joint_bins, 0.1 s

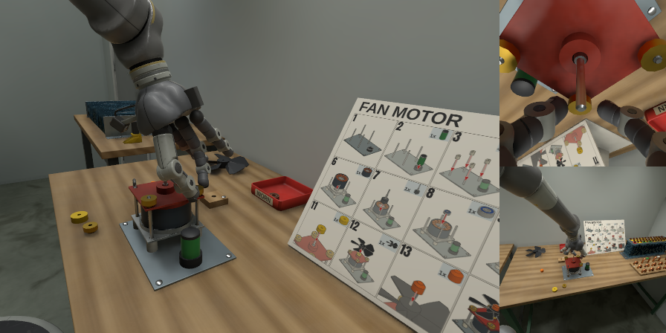R joints 44 23 -3 106 -8 33 -90, 483 -453 912, 25 -29 -93, 82 57 4, 29, tips 0 -27 176, 30 123 158, 0 25 178, -30 122 159. Torso joints 658. Camera 223 -852 1111, 66 67 -33, 73 -69 5

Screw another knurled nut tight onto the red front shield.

137 128 136 128 132 129 111 49 128 128 128 128 128 127 128 128 128 128 128 128 128
